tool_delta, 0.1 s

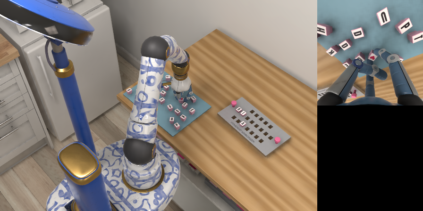R 33 1473 1278, 0 100 0, 33 0 94, 29, tips 0 29 102, 17 9 151, -17 9 151. Base. Camera 1513, -3 76 65, 100 5 0

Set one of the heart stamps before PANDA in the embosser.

R499500473500500500485t500499499i493499498m508499498 B500500500
